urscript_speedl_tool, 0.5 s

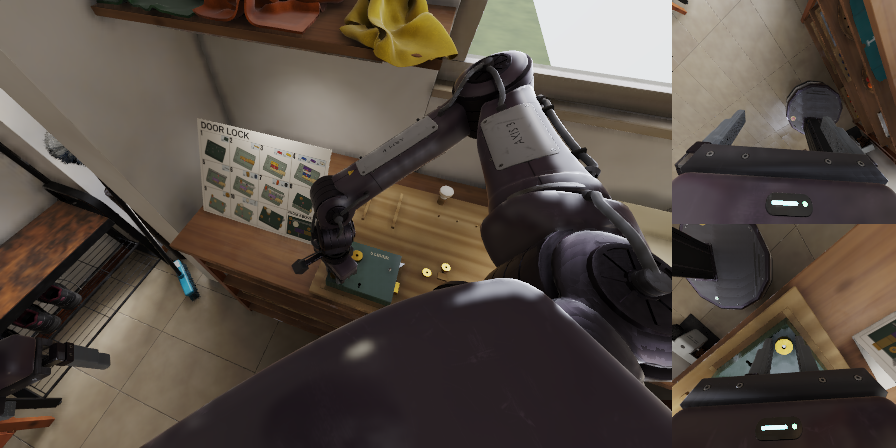R -2 626 267, 0 100 0, -61 0 79, 31. L -408 433 13, 0 100 0, 86 0 50, 110. Base. Head -30 56. Camera 696, 0 83 56, 100 0 0

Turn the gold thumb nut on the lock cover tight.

speedl(in_tool([0.000, 0.001, 0.000, 0.00, -0.01, -0.88]), a=5) # right
rq_move(227) # right
speedl(in_tool([0.000, 0.000, 0.000, 0.00, 0.00, 0.00]), a=5) # left
rq_move(0) # left
set_base([0.000, 0.000, 0.000])
set_head([0.00, 0.00])
